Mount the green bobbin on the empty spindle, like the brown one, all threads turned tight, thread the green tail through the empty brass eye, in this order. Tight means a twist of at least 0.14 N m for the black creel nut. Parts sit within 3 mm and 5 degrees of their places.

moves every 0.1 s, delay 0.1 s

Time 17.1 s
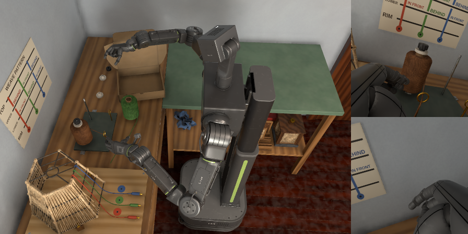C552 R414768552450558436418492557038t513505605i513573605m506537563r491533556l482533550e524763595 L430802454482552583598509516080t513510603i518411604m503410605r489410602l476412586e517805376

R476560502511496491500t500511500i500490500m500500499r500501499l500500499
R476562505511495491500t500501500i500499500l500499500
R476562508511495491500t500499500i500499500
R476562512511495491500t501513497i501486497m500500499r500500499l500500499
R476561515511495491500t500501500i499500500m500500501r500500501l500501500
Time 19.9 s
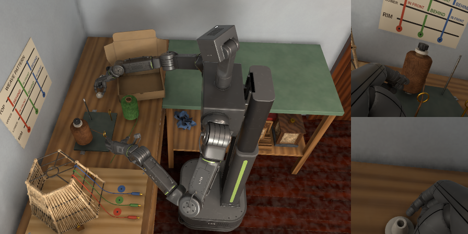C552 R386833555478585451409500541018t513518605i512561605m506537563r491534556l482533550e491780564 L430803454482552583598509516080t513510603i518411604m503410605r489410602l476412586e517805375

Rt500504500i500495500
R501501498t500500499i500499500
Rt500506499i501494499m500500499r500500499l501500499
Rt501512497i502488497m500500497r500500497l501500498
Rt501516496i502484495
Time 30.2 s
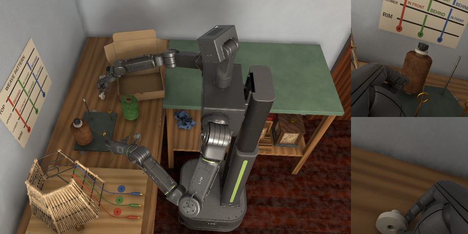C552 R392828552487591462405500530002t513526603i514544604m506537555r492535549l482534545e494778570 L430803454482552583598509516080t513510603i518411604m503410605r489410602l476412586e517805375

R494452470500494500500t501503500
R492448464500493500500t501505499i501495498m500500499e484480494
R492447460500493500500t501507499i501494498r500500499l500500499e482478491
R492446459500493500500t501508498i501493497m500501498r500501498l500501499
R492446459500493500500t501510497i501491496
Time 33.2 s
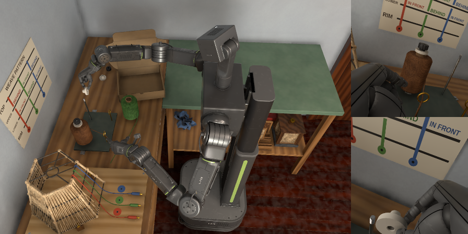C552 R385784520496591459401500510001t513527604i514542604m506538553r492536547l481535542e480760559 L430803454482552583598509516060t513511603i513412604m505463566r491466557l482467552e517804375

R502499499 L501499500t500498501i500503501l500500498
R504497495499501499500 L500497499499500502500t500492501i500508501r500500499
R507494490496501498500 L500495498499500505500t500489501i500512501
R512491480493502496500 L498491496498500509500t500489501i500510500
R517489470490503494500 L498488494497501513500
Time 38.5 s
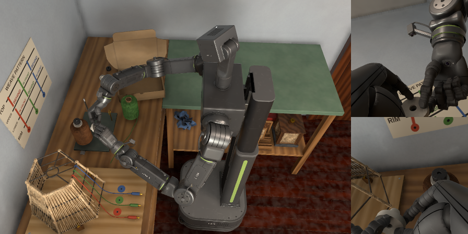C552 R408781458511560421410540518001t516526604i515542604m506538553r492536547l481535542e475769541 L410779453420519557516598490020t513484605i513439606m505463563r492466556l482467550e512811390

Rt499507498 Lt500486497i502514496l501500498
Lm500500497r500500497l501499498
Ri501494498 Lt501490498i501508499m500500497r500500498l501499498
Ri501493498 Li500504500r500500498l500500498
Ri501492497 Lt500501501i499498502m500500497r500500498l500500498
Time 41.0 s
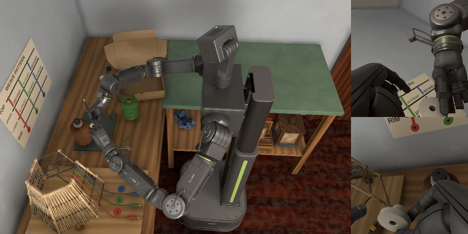C552 R408781458511560421410539518001t513526604i515542605m506538553r491536547l482535543e476769541 L410773447439542567518590460039t513496605i512425605m505463562r492466555l482468550e497775362

L498490501481512493500
L500491503482510493500
L502492504485508494500
L503493504488506496500
L503495503492504497500
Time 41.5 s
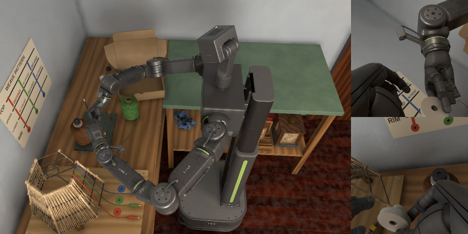C552 R408781458511560421410539518001t513526604i515542605m506538553r491536547l482535543e476769541 L409770448454562563518576438039t513496605i512425605m505463562r492466555l482468550e491754360

L502497502
hold
L501499502499500500500
hold
hold
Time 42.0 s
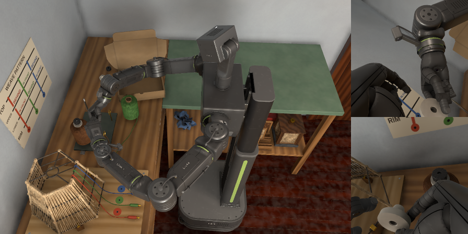C552 R408781458511560421410540518001t513526604i515542605m506538553r491536547l482535543e476769541 L410769448457568560518571432039t513496605i512425605m505463562r492466555l482468550e489749361

L502502503500499502500i500502500
L502505506499497504500t499498500i500504500
L502510510499495507500t500493500i501509500m500500499r500500499l501499499
Rt502514495i502487494 L502513514499494510500t500501500i500501500m500500501r499500500l501499500
L500514515499494509500t500501500i500497500m500500501
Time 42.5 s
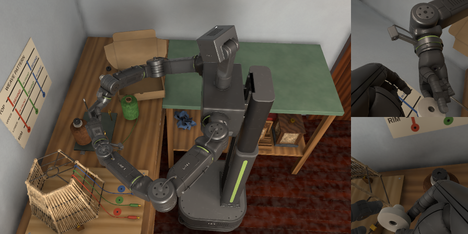C552 R408781458511560421410540518001t513526604i515542605m506538553r491536547l482535543e476769541 L410771450452566558517572432032t513493605i513432605m505463562r492466555l482467549e490752361

L498513514499495507500t500500499i500503500r500500501l500500501
L497509511t500497500i500505500
L497506507t500496500
Lt500495500i500505500
L500501502i500505500
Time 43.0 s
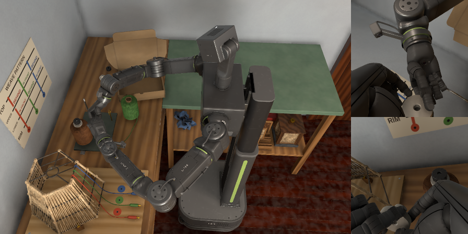C552 R408781458511560421410540518001t514527604i514542605m506538553r491536547l482535543e476769541 L408776454444563554515572432030t513492605i513434605m505463563r492466556l482467550e488758363

L501500502t500496500i500502500
Lt500496500i500499500
Lt499500500i500501500
L501500501t500495500i501508499m500500499r500500499
Lt501490499i502514498m500500497r500500497l500500498
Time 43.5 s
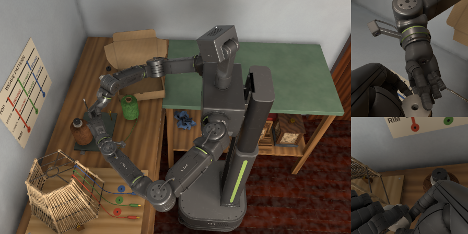C552 R408781458511560421410540518001t514527604i514542605m506538553r491536547l482535543e476769541 L408776455444562554515572432026t513488605i513435606m505463563r492466556l482467550e488758364

L501500501t501485497i502517496
Lm500500497l501500498
Lt501485497i501517496m500500497r500500498l501500498
Lr500500498
Lm500500497r500500498l500500498
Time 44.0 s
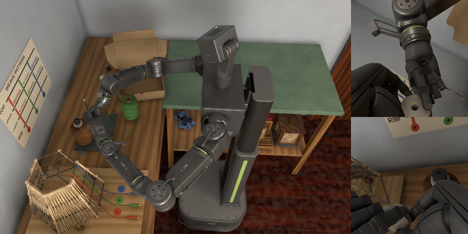C552 R408781458511560421410540518001t514527604i514542605m506538553r491536547l482535543e476769541 L408776455444562554515572432023t513486604i513437605m505463559r492466553l483467548e488758364

Lr500500498l500500498
hold
Rt500507498i501492497 Lm500500498r500500498l500500498
Rt501500500i500499500
Rt500499500i500501500
Rt500498500i500501500 Lm500499498r500499499l500499499
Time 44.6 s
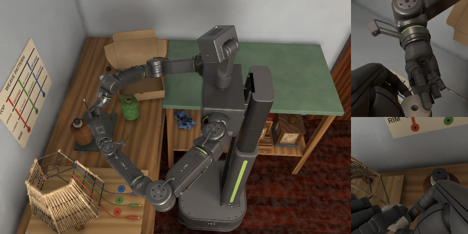C552 R408781458511560421410539518002t514526604i514544605m506538553r491536547l482535543e476769541 L408776455444563554515572432023t513486604i512438605m506463554r492467549l482467544e488758364

Rt500498500i500502500
Rt500498500i500502500
Rt500493500i499513499m500500502r500498502l500499503 L501499501
Rt500493500i499514500m500499505r500498503 Lr499499499l500499499
Rt499496500m500499503r500499506l500498505
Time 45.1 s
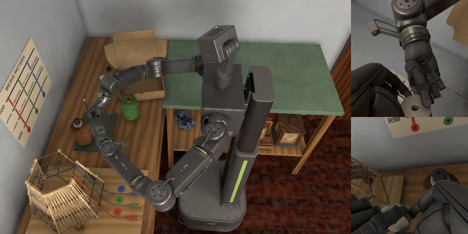C552 R408781458511560421410539518011t514520604i513551605m506538554r491535548l482534544e476769541 L408777455444563554515572432024t513487604i512438605m506462553r492466548l482466543e488758364

Rt499500500m499499505r500499505l500500503
Rm499500505l500500502
Rl501500501
Rm500500502r500500502l501500501
Rm500500501
Rl500500501
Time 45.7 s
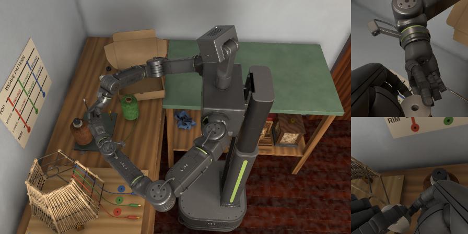C552 R408781458511560421410540518016t513519604i513559605m505537562r491533555l482533549e476769541 L408776455444563554515572432024t513487604i512438605m506462553r491465547l482465542e488758364

R502499503 Lt500485498r500499500
R502499508
R502500516
R498498524498501499500 L502498501
R492494533497501498500 L502496500
R484487539495501497500t500494500i500506500 L503494499499500502500
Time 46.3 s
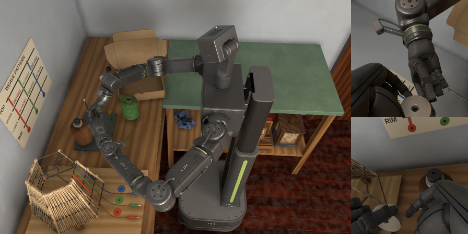C552 R408781464511559420410540518016t513519604i513559605m505537562r491534556l482533549e477770545 L408776455444562554515572432024t512487605i512438605m506462553r491464547l482465542e488758364

R475481544494500496500t500489500i500511500 L503492499498500504500
R470477543493501496500t500488500i500512500 L502491500497500507500
R467476540492501496500 L500491501495500510500
R470479533493501496500 L499494504493500514500
R476485523494501497500 L497497507490500518500
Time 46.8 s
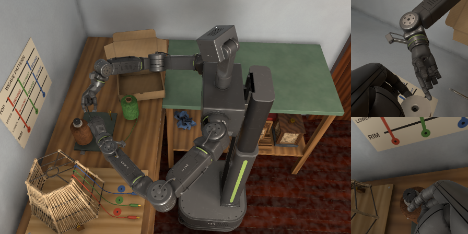C552 R396773480513551415413547514035t513507604i513572605m505537562r491534556l482533549e475763547 L408773454439560552509570429024t512487605i512438605m506462553r491464547l482465542e488757363

R484491512496501498500 L496499509489500520500
R492496503 L495501509489499521500
R498500498499500499500 L494501509489499521500
L494502509489499521500
R501500499 L494501510489500521500
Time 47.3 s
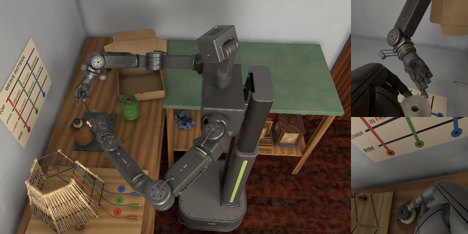C552 R390770484514546413414550513036t513506604i513573605m505537562r491534556l482533549e474760543 L405773457425549544492560420024t512487605i512438605m506462553r491464547l482465542e487761365

L494502510489500521500
L494502510488500522500
R502499500 L494502509488499522500
L494502509488499522500
L494502509489499521500
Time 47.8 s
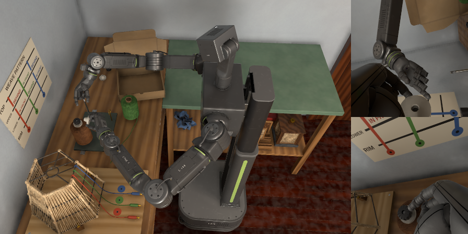C552 R390770484515546413415550512036t513506604i513573605m505537562r491534556l482533549e474760543 L401774461411528536476539411024t512487605i512438605m506462553r491464547l482465542e485767370

L494502509489500521500
L493503509489500521500
L493502509489500521500
L493502509489499521500
L493502509489499521500
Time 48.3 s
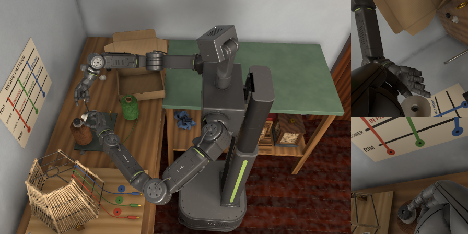C552 R390770484515546413415550512036t513506604i513573605m505537562r491534556l482533549e474760543 L398774465406506533468515407024t512487605i512438605m506462553r491464547l482465542e484775376

L493503509489499522500
L493503509488500522500
L493503508488499521500
L493502508489499520500
L494502507491499518500
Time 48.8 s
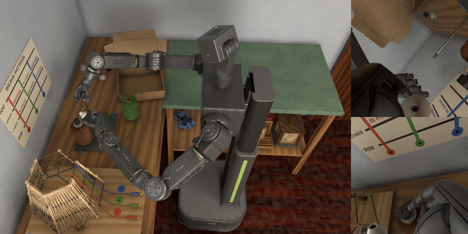C552 R390770484515546413415550512036t513506604i513573605m505537562r491534556l482533549e474760543 L395775468407484534467491406024t512487605i512438605m506462553r491464547l482465542e483782382

L495501506492500515500
L497500505494500511500
L498500503496500507500
hold
hold
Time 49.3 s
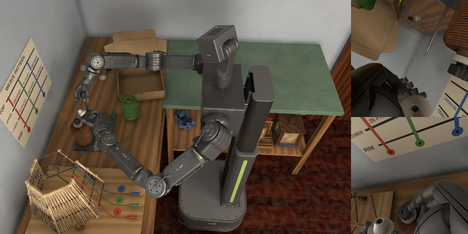C552 R390770484515546413415550512036t513506604i513573605m505537562r491534556l482533549e474760543 L392775470412470536471475408024t512487605i512438605m506462553r491464547l482465542e483787388

hold
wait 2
Lt500483497i503515497
L502498500
hold
hold
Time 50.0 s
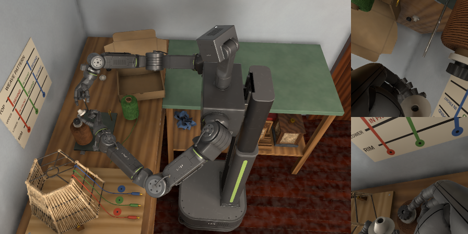C552 R390770484515546413415550512036t513506604i513573605m505537562r491534556l482533549e474760543 L392775470412469536472474408024t511487604i513438605m506462553r491464547l482465542e483787388

hold
R501500497499498501500 L501499500t503484497
R500502494497495501500
R499504488495491501500e494492483
R497505484494487501500e493485473
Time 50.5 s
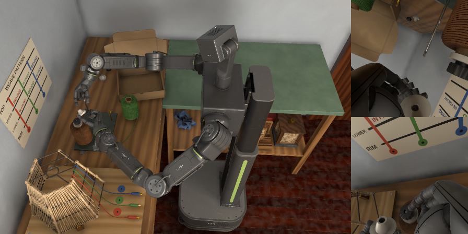C552 R390771482519544412414550507036t513506604i513573605m505537562r491534556l482533549e473760541 L392775470412469536472474408024t512487604i513438605m506462553r491464547l482465542e483787388

R497506481493486502500e490480463
R498506479493486502500e490474454
R501506480494489502500
R504506483496493501500t500504500i500497500l501499501
R505504489t500506500i500495500 Lt503484497
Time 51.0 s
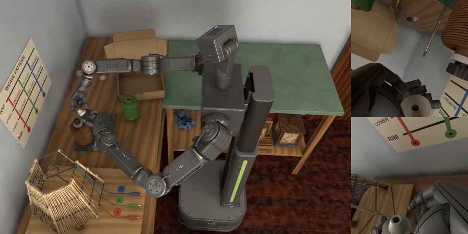C552 R389773474534537413413548487035t513507604i513572605m505537562r491534556l482533550e470752526 L392775470412469536472474408024t512487604i513438605m506462553r491464547l482465542e483787388

R505503493
R505501497t500505500i500495500
Ri500495500
Rt500498500i500495500
Ri500495500
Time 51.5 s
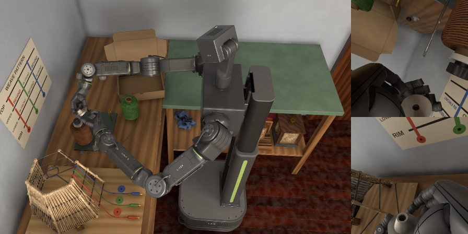C552 R390774472534536413414548486026t513512604i513564605m505537562r491534556l482532550e470752525 L392775470412469536472474408024t514487604i513438605m506462553r491464547l482465542e483787388

R503499500i500495500
Rt500506499
R504499499t501513499i501491498m500500498r500500498l500500498
Rt501517498i501486497m500500497
Rt501515498r500500497l501500498
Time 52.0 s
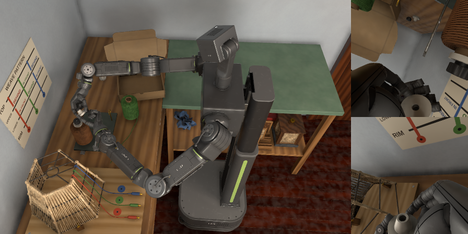C552 R390774471534536413414548486024t513513604i513562605m505537560r491533554l482533549e470753525 L392775470412469536472474408024t514487604i513438605m506462553r491464547l482465542e483787388

Rt501516497i502484496m500500497l501501498
Rr500500498
Rm500500497r500500498l500500498
hold
Rm500500498r500500498l500500498
Rm500500498r500500498
Lt501488498i501512498
Rm500500498r500501498l500501498 Lt500496500i500504500
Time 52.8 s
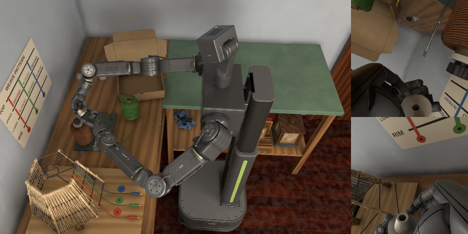C552 R390774471534536413414548486024t513513604i513562605m505537554r492533549l482534544e470753525 L392775470412469536472474408025t514487605i513437606m506462553r491464547l482465542e483787388

Lt500501500i500499500
Lt500501500i500499500
Lt500501500i500498500
Rm500501499r500501499l500501500 Lt500502500i500498500
Lt500505500i500494500m500500501r500501501l500500501
Lt500507500i500492500m500501505r500501504l501502502
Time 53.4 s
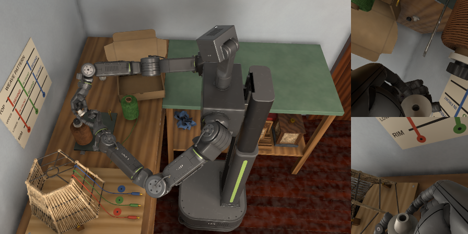C552 R390774471534536413414548486024t513513604i513562605m505538552r492535548l482535543e470753525 L392775470412469536472474408030t513491605i513433606m506462553r491464547l482465543e483787388

Lt500505500m500502506r500501503l500501503
Lt499502500m500501506r500501506l501502503
Li499498500m500500505r500501504l500501504
Lr500501504
Lr500500502l500500502
